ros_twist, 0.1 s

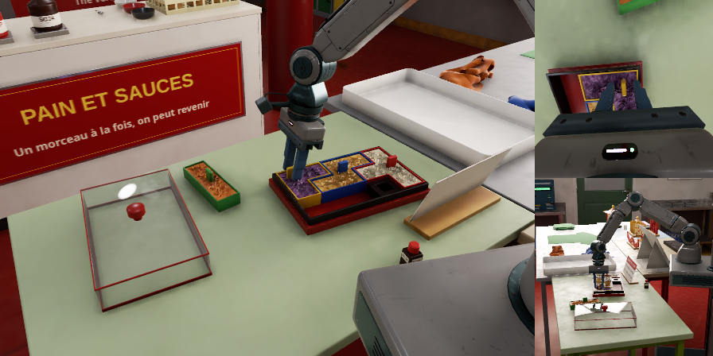R 569 198 56, -3 17 -99, 98 22 0, 32. Base. Camera -152 379 536, 82 -14 -56, -19 -98 -2

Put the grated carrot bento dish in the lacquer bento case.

twist: {linear: {x: 0.003, y: 0.012, z: 0.109}, angular: {x: 0.00, y: 0.02, z: -0.09}}
gripper: {position: 0.032}
cmd_vel: {linear: {x: 0.000, y: 0.000}, angular: {z: 0.00}}
